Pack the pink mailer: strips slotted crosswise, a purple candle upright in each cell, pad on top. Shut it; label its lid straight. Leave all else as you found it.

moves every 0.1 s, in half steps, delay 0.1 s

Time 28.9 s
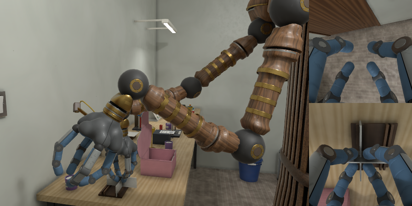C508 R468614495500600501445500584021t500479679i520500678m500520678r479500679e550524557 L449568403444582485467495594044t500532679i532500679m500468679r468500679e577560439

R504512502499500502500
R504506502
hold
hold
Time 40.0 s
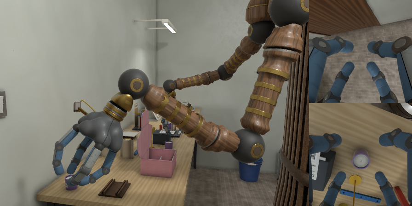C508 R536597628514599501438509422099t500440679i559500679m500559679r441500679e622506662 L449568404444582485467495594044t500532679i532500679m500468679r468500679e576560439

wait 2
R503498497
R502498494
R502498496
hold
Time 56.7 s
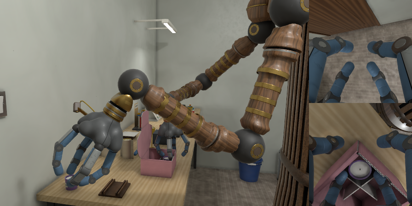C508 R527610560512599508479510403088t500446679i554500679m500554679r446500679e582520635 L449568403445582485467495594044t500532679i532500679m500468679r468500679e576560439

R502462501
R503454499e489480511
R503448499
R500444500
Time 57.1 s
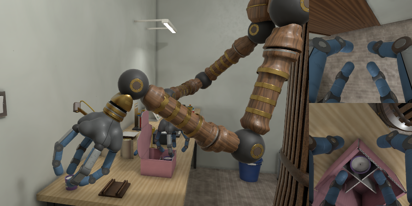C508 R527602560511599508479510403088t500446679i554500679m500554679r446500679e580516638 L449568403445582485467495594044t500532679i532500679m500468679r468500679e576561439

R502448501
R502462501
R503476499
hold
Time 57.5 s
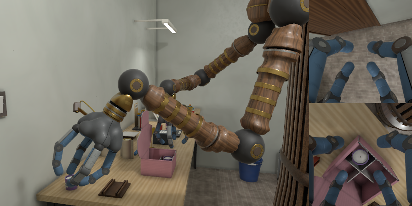C508 R527592560511599508479510403088t500446679i554500679m500554679r446500679e579514639 L449568403445582485467495594044t500532679i532500679m500468679r468500679e576560439

R502498501
hold
hold
Lt500504499i503500499m500503500r497500499
Lm500506497r495500501
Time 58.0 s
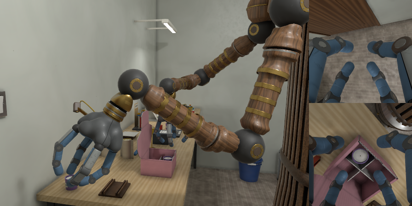C508 R527592560512599508479510403088t500446679i554500679m500554679r446500679e579514639 L449568403445582485467495594044t500532679i532500679m500468679r468500679e576560439

Lt500505500m500506498r494500502
Lt500505500i503500499m500506497r493500502
Lt500504501i503500500m500506498
Li504500500m500506497r495500501
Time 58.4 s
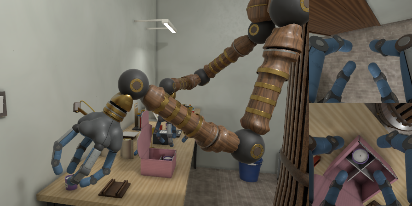C508 R527592560512599508479510403088t500446679i554500679m500554679r446500679e579514639 L449568403445582485467495594044t500538678i535500678m500475676r461500681e576560439

Li505500501m500506498r495500501
Li505500501m500505498r495500501
Li505500500m500505498r495500500
Li505500501m500505498r495500501
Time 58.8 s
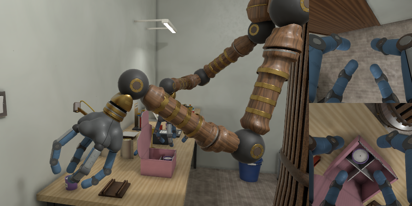C508 R527592560512599508479510403088t500446679i554500679m500554679r446500679e579514639 L449568403445582485467495594039t500540679i540500678m500481674r456500681e576560439

Li505500501m500505498r495500501
Li505500501m500505498r495500500
R506498502500502500500t500497500i503500500m500503500r497500500 L501500503500502500500i504500500m500505498r496500500
R513494516504504502500t500491500i509500500m500509500r491500500 L496504516494510498500i504500500m500505498r496500500
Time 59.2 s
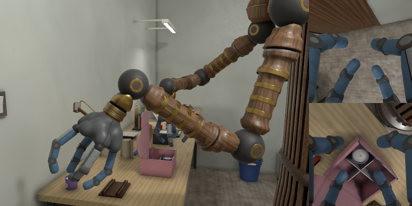C508 R527592560512599508479510403088t500446679i554500679m500554679r446500679e579514639 L449568403445582485467495594033t500540679i546500679m500487671r450500682e576560439

R524490536507508503500t500486500i514500500m500514500r486500500 L489508532488520497500i504500500m500505498r495500500
R537484561511512505500t500483500i517500500m500517500r483500500 L482514553480530496500i505500500m500505498r495500500
R547480580515514506500t500483500i518500500m500518500r482500500 L475520570474540494500i505500500m500505498r495500500e493498501
R549478590517514505500t500483500i518500500m500519500r481500500 L471522579473546493500i505500500m500505497r495500500
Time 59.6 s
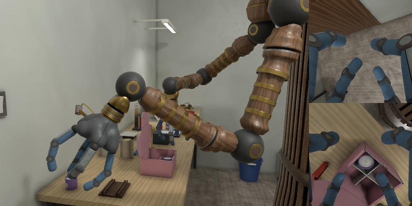C508 R533589570509599513471515405120t500430679i569500679m500569679r431500679e588511647 L445571412445582486484507599027t500540679i551500679m500493669r445500682e576560440

R550478592517516505500t500482500i518500500m500519500r481500500e554466548 L470522578473546493500i505500500m500505497r495500500
R549478592517516507500t500485500i519500500m500519500r481500500 L470524578472548495500i505500500m500505497r495500500
R548476594517516507500t500483500i519500499m500518500r482500500 L470524576472548495500i505500500m500504498r495500500
R548476594517516507500t500484500i518500499m500518499r482500499 L471524579472548495500i505500500m500504498r495500500
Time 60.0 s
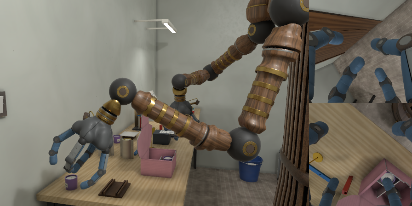C508 R541585588506597523461523411160t500410679i589500680m500590679r411500679e598506656 L439576427445582487516525595022t500540679i556500679m500498666r440500682e574560441

R546478593517516507500t500488501i515500500m500514500r486500500 L470524578472548495500i505500500m500504498r495500500
R543478594517516507500t500493501i509500500r491500500 L470524576472546495500i505500500m500504497r495500500
R543476594517514507500t500496500 L470524578472546495500i505500500m500504497r495500500
R544478592516514509500t500497499 L470524578472548495500i505500500m500504497r496500499
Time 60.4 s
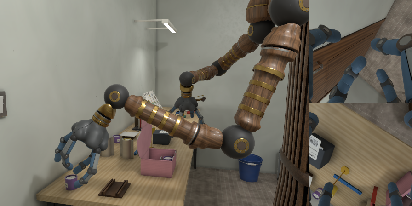C508 R552580612503594534448531421195t500393680i610500679m500610679r390500679e619496667 L431583446445583489552545572017t500540679i563500679m500503663r434500682e567557444

R544478592518514510500t500498499 L470524576474548496500i505500500m500504498r496500500
R543478594518514510500 L469524574473548497500i505500500m500504498r496500500
R543476594515514511500 L469524574473548497500m500504498r495500500
R544478592514514512500 L470524576473548497500m500504497r496500499
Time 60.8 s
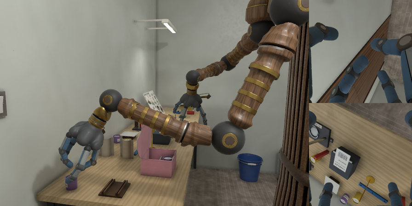C508 R561575634500589545437535431195t500391679i610500679m500610679r390500679e637486672 L423588464444583491575554538013t500540679i568500679m500508660r429500682e560554446

R544478592514514512500 L470524576473548497500m500504497r497500499
R544478588515512511500e571454506 L470524576471548497500m500504497r496500499
R539480579513512510500 L469522576473548497500r496500499
R529484560510508508500 L470522572475546498500r496500499
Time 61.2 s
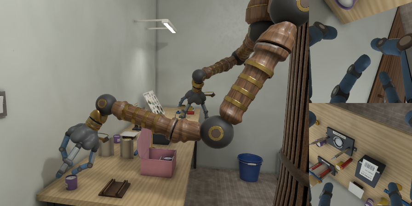C508 R570571654498584554428536441195t500390679i610500679m500610679r390500679e654477673 L416594481444583493583556496008t500540679i569500679m500512657r424500681e550549449

R521488539507506505500 L475522565477542497500r496500499
R511492515 L481516551481532499500r495500499
R504496502 L488508530489520500500r495500499
R502498496502500501500 L495502513496510500500r495500499
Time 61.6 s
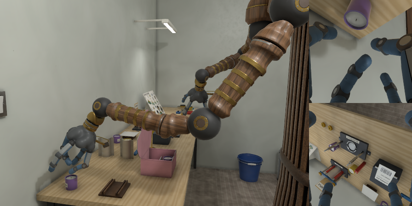C508 R573569662497582557424535445195t500390679i610500679m500609679r390500679e659475672 L410598494444583495578551464007t500540679i569500679m500513656r419500680e543544452

hold
hold
L503498497
hold
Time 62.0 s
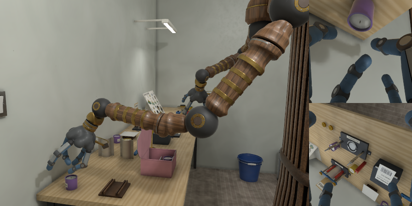C508 R573569662497582557424535445195t500390679i610500679m500609679r390500679e659475672 L410599495444583495577550461007t500540679i569500679m500513656r416500679e543544452

hold
hold
R500498496 L500498496
hold
hold
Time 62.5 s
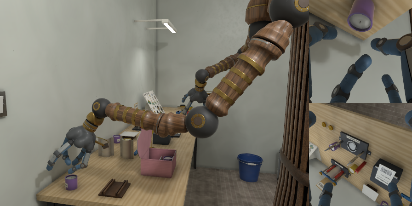C508 R573569662497582557424535445195t500390679i610500679m500609679r390500679e659475672 L410599495444583495577550462007t500540679i569500679m500513656r416500679e543544452

hold
L502514496
L502528496e493496497
L502534496
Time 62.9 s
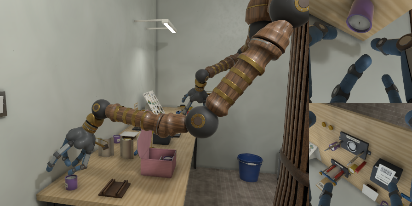C508 R573569662497582557424535445195t500390679i610500679m500609679r390500679e659475672 L410602495444583495577550462007t500540679i569500679m500513656r416500679e543544451

L502532496
L503532497
L503530497
L501526498
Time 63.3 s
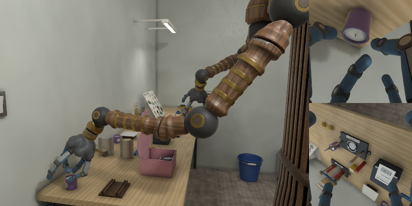C508 R573569662497582557424535445195t500390679i610500679m500609679r390500679e659475672 L410609494444583495577550462007t500540679i569500679m500513656r416500679e543544452

L501520498
L502510496
hold
hold
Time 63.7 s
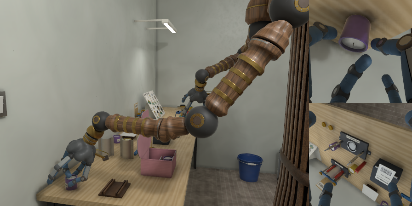C508 R573569662497582557424535445195t500390679i610500679m500609679r390500679e659475672 L409612494444583495577550462007t500540679i569500679m500513656r416500679e543544452

hold
Lt500496501i493500500
hold
Lt500496501
Lt500495500i494500500
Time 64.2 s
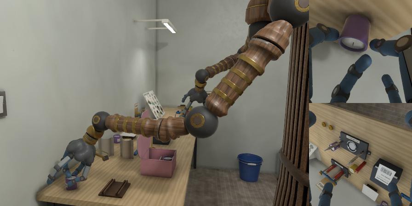C508 R573569662497582557424535445195t500390679i610500679m500609679r390500679e659475672 L409612494444583495577550462003t500536680i564500679m500513656r416500679e543544452

Lt500494499i494500500
Lt500493499i493500499
Lt500493499i493500499
Lt500493498i493500499
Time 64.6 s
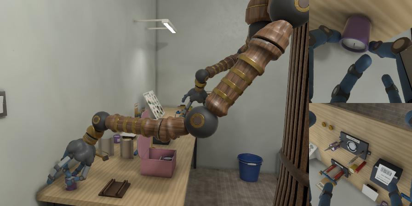C508 R573569662497582557424535445195t500390679i610500679m500609679r390500679e659475672 L409612494444583495577550462000t500530680i560499679m500513656r416500679e543544452

Lt500491497
Lt500491496i493502499
Lt500492496i493504499
Lt500496497i493505499
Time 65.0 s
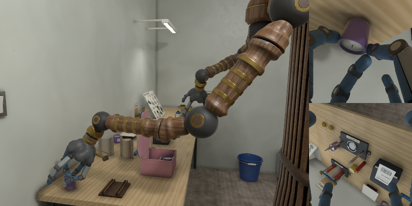C508 R573569662497582557424535445195t500390679i610500679m500609679r390500679e659475672 L409612494444583495577550462000t500523678i561499680m500513656r416500679e543544452

L503494499t500500499i493505499
L503480499
L501464498
L502446496
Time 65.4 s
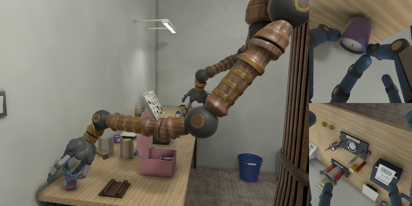C508 R572569662497582557424535445195t500390679i610500679m500609679r390500679e659475672 L410610495444583495577550461000t500525678i562501680m500513656r416500679e543544452

L510434498
L537428494
L567430489501498498500
L587440484501496498500
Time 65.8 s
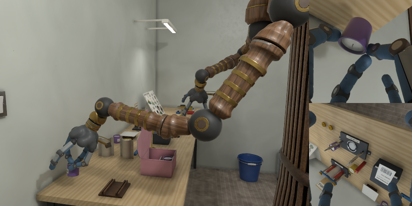C508 R572569662497582557424535445195t500390679i610500679m500609679r390500679e659475672 L417594494444583496578550462000t500525678i562502680m500513656r416500679e549548449

L595448485500496500500
L599452487500496500500
L599454487498494499500
L600456489499494497500
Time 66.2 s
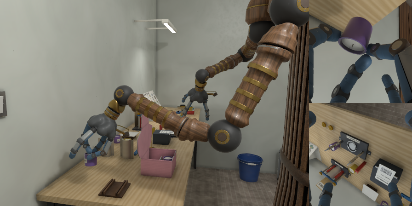C508 R573569662497582557424535445195t500390679i610500679m500609679r390500679e659475672 L438583491444583494579551464000t500525678i562502680m500513656r416500679e565557449

L600456489501494498500
L601458492499492497500
L604462495499492497500
L604464500498490499500
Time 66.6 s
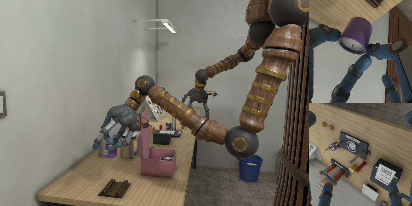C508 R573569662497582557424535445195t500390679i610500679m500609679r390500679e659475672 L460574490445583492580550468000t500525678i562502680m500513656r416500679e580562450

L605468507498488499500
L605476518499488497500
L604484530499486497500
L597498547501482498500
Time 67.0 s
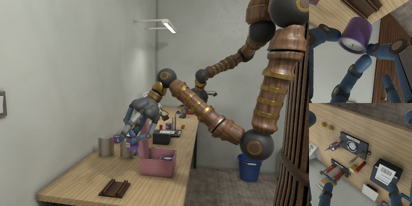C508 R573569662497582557424535445195t500390679i610500679m500609679r390500679e658475672 L482568494446583487583550475000t500525678i562502680m500513656r415500679e593564453

L588510560500480500500
L571526575498482499500
L555536586499482497500
L539544590500482500500
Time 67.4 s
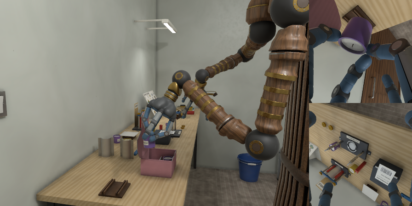C508 R573569662497582557424535445195t500390679i610500679m500609679r390500679e658475672 L497573510449583479586550487000t500525678i562502680m500513656r415500679e594564456

L527550591500484500500e439486522
L517550589500486500500
L508546579503488499500
L507536561503492499500
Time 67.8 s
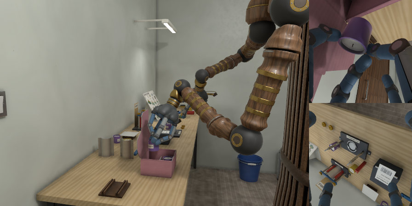C508 R572569662497582557424535445195t500390679i610500679m500609679r390500679e658475672 L501584530451582472586551497000t500525678i562502680m500513656r415500679e581561462

L505522539503496499500
L503510519
hold
hold
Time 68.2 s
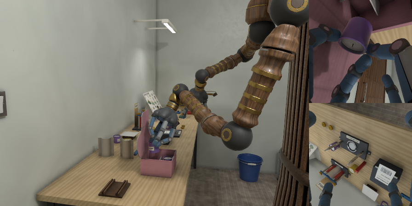C508 R573569662497582557424535445195t500390679i610500679m500609679r390500679e658475672 L501587535451583471586551499000t500525678i562502680m500513656r415500679e577559464

hold
L494512498
L490528498
L490542498
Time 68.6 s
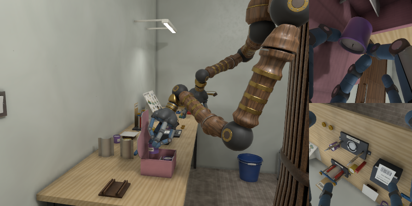C508 R573569662497582557424535445195t500390679i610500679m500609679r390500679e658475672 L500590535451583472586550499000t500525678i562502680m500513656r415500679e577560464

L494548500
L496548498
L499542497502500501500
L501538498
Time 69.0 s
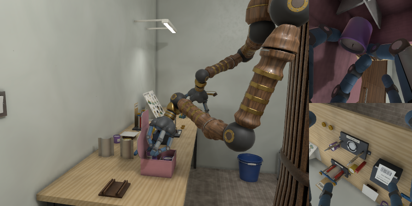C508 R573569662497582557424535445195t500390679i610500679m500609679r390500679e658475672 L499601535452583472586550499000t500525678i562502680m500513656r415500679e579560464

L501536498
L501532498
L503526497
L503512499
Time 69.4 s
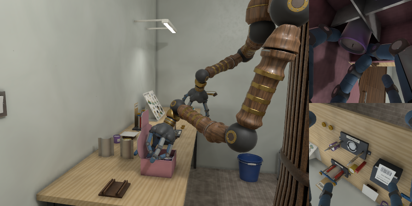C508 R573569662497582557424535445195t500390679i610500679m500609679r390500679e658475672 L498608535451583472586550499000t500525678i562502680m500513656r415500679e581561463

L503502497
hold
L501498498
Lt500504499i504500500
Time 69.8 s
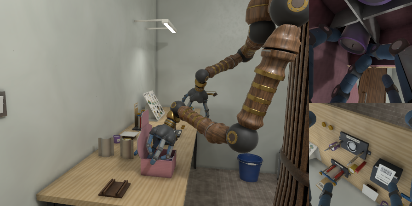C508 R573569662497582557424535445195t500390679i610500679m500609679r390500679e658475672 L499609535451583472586550499000t500525678i562502680m500513656r415500679e581561463

Li505500500
Lt500504499i505500500
Lt500504500i504500500
Lt500503501i500499500
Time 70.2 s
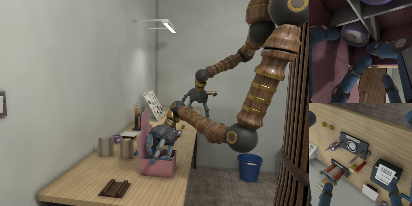C508 R573569662497582557424535445195t500390679i610500679m500609679r390500679e658475672 L499609536451583472586550499000t500530677i567501680m500513656r415500679e581561463

Lt500501502i498499500
Li497499499
hold
Li499500500
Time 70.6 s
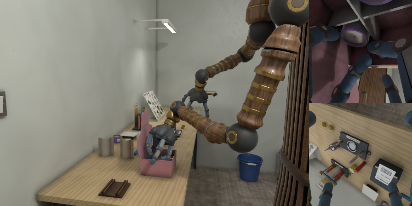C508 R573569662497582557424535445195t500390679i610500679m500609679r390500679e658475672 L499609536451583472586550499000t500532679i564500679m500513656r415500679e581561463

Lt500501500
Li501500500
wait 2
L502482496
L502464496
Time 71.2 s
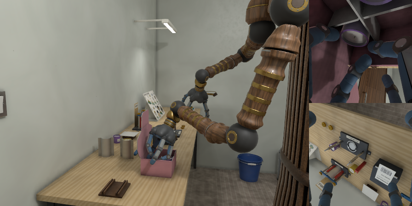C508 R573569662497582557424535445195t500390679i610500679m500609679r390500679e658475672 L499607535451583472586550499000t500532679i565500679m500513656r415500679e581561463

L503452497
L508446497
L520442493
L532444490
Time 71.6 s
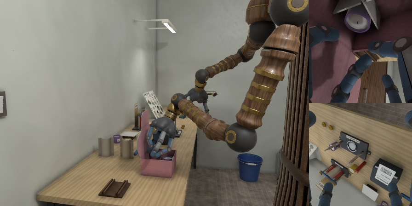C508 R572569662497582557424535445195t500390679i610500679m500609679r390500679e658475672 L500596535451583472586550499000t500533679i565500679m500513656r415500679e581561463

L534460490
L527476492
L515488495
hold
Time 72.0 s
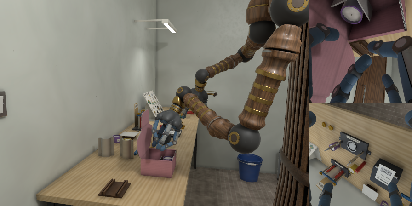C508 R573569662497582557424535445195t500390679i610500679m500609679r390500679e658475672 L506590534451583472586550499000t500533679i565500679m500513656r415500679e583561463

hold
hold
L521498491
L546498484
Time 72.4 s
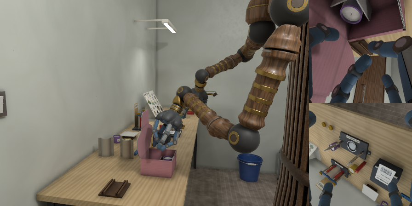C508 R572569662497582557424535445195t500390679i610500679m500609679r390500679e658475672 L506590534451583472586550499000t500532679i565500679m500513656r415500679e583561463

L571500480
L581498477
L569500481
L547500485
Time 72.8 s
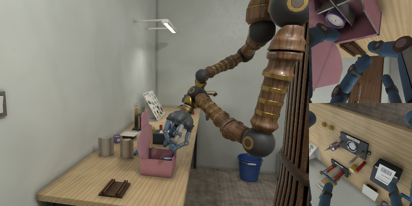C508 R573569662497582557424535445195t500390679i610500679m500609679r390500679e658475672 L523590530451583473586551499000t500533679i565500679m500513656r415500679e598564459

L523500492
hold
hold
hold
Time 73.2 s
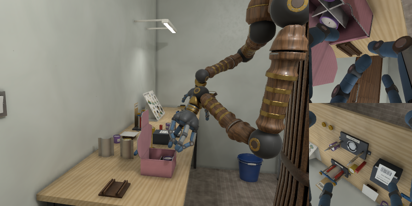C508 R572569662497582557424535445195t500390679i610500679m500609679r390500679e658475672 L525590529451583472586550499000t500533679i565500679m500513656r415500679e600564458

hold
B500496500
B500488500
B501479501
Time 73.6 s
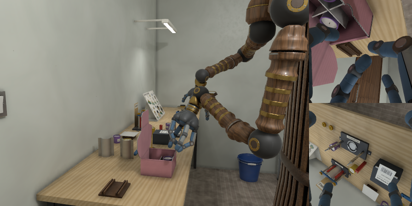C508 R573569662497582557424535445195t500390679i610500679m500609679r390500679e658475673 L526590530451583472586550499000t500533679i565500679m500513656r415500679e600564459

B501471501
B501464500
B501457500
B501453501
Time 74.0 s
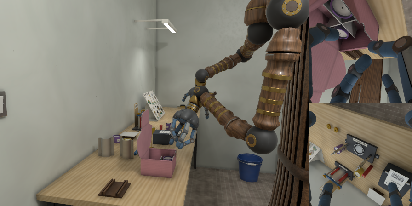C508 R576569679497582557424535445195t500390679i610500679m500609679r390500679e662475689 L529590546452583472586550499000t500533679i565500679m500513656r415500679e603564475

B501450501
B501449501
B501448501
B501449501
